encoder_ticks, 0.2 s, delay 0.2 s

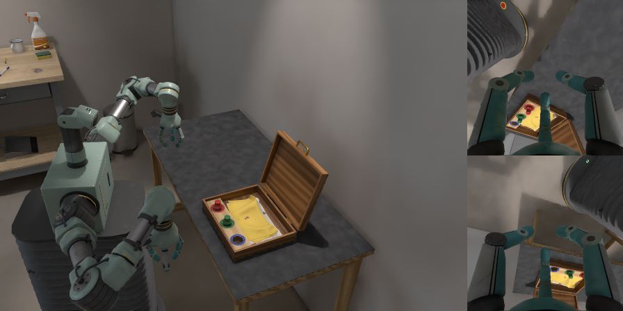R joints 121 70 -89 125 -116 138 91, 328 -340 221, 0 0 -100, -9 100 0, 42, tips 0 -29 147, 25 15 147, -25 15 147. L joints 132 69 -103 125 -109 129 95, 332 337 219, 0 0 -100, 9 100 0, 42, tips 0 29 147, 25 -15 147, -25 -14 147. Torso joints 255. Base. Camera 420 -1235 1217, 10 82 -56, 99 -10 3
3424,2847,1038,3473,728,3621,3088,42,0,-29,147,25,15,147,-25,15,147,3547,2833,877,3468,806,3520,3132,42,0,29,147,25,-15,147,-25,-14,147,255,0,0,2048

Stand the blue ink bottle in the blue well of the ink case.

3423,2847,1038,3472,728,3620,3088,42,0,-29,147,26,15,147,-25,15,147,3546,2832,877,3466,805,3519,3132,42,0,28,147,25,-15,147,-25,-14,147,255,-12,-80,2207
